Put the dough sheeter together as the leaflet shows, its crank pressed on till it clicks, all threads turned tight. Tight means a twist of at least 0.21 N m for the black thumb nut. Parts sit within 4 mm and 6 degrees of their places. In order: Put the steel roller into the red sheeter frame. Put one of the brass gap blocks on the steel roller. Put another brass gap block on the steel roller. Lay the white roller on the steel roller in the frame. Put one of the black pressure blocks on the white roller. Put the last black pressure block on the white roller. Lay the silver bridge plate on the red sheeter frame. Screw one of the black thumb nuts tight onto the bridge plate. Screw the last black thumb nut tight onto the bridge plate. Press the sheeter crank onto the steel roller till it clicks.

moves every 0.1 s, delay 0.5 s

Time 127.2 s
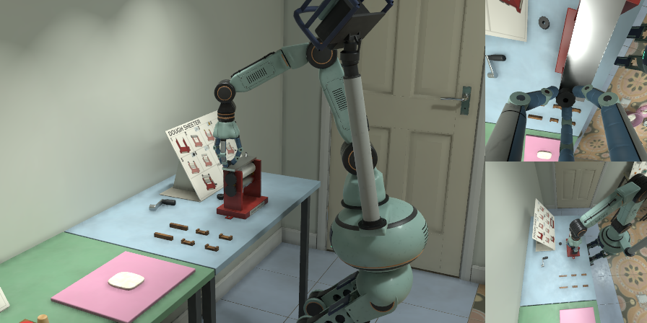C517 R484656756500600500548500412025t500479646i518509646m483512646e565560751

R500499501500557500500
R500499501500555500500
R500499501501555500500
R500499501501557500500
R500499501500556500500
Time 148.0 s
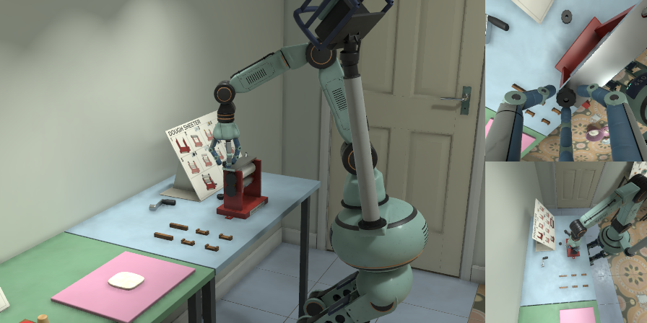C517 R484656756500600500596500474038t500473646i523514646m476514646e564561751

R500500500500512500500t500504500i497498500m504498500
R500500500500518500500m504498500
R500500500500526500500t500499500i497498500m504497500
R500500500500539500500i499500501m499500500
R500500500500551500500t500508497i491495496m509494495
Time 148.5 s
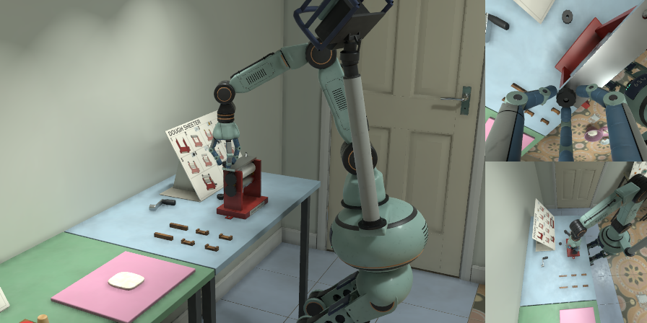C517 R484657756500600500594500467032t500476646i521513646m479512646e564560751

R500500501500556500500t500518493i482490490m519488489
R500500501500558500500t500523489i475486483m527483482
R500500500500558499500t500520490i476487485
R500500500500556499500m525482483
R500500500501556500500
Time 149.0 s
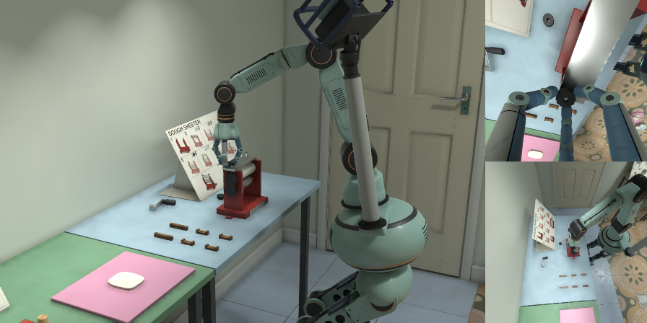C517 R484656756500600500565500424030t500476646i520511647m481512647e564560751

R501500500501558500500m524482483
R501500500500557500500
R500500500500557500500
R500499500500557500500
R501500500500557500500
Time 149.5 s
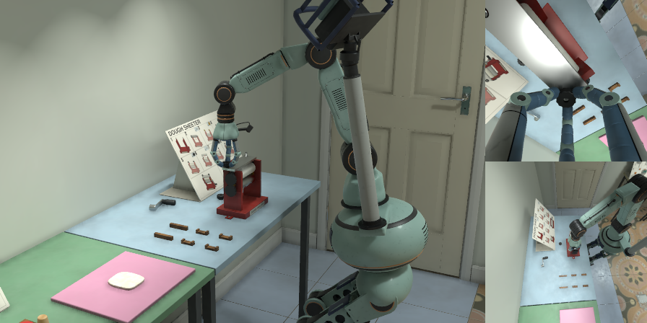C517 R484657756500600500464500407025t500480646i518510645m484512646e564560751

R501500500500556500500
R500499500500557500500i475489485m523482484
R500499500500557500500
R500500500500557500500
R500500500500557500500
